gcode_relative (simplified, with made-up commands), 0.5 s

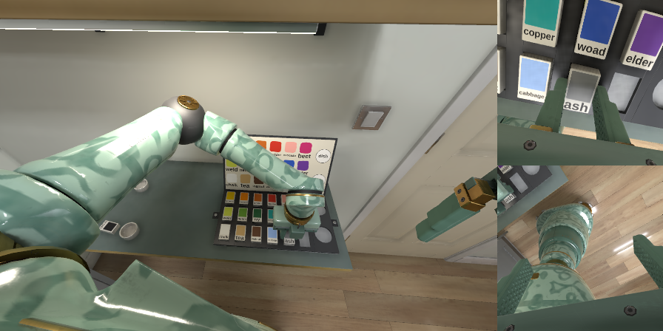R 294 -186 346, 0 0 -100, 0 -100 0, 110. L 375 19 31, 1 0 -100, 35 -94 0, 29. Base. Head 24 46. Camera 112 33 566, 63 28 -72, 41 -91 0

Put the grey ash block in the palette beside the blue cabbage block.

T2 G91 G1 X0.4 Y0.5 Z-3.5 A0.0 B0.0 C0.0 S44.0
